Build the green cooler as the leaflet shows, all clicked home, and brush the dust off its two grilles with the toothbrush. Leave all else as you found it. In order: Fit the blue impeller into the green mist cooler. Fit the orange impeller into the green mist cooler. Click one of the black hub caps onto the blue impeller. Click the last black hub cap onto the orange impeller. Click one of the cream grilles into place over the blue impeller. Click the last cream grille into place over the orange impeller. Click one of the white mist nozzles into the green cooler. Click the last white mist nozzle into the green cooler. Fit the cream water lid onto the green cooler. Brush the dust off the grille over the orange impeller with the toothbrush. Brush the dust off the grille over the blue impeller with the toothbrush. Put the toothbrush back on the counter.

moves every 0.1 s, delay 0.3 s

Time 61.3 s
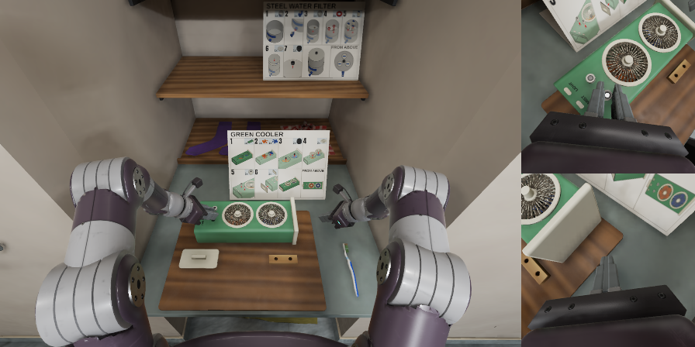C543 R557686383454579540566500575000e570583323 L458675379550578538560500420017e437572318

L500508499
L500508499
L500510498
L500513499
L499512499
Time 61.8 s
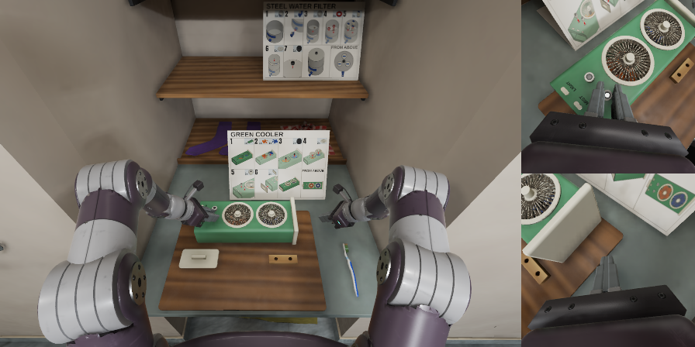C543 R557686384454579541566500575000e570583324 L458677380550577539560501420017e437574320

hold
hold
hold
L500504499
L501500499
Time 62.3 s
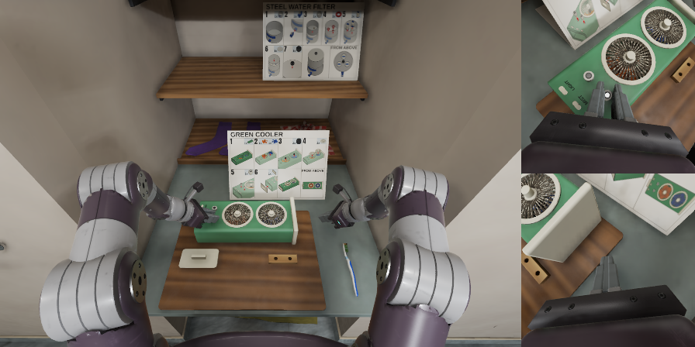C543 R557686384454579541566500575000e569583324 L458679380551577539560500420017e436576321

L509499500
L519499500
L525499499
L525499499
L523499500
L520499501
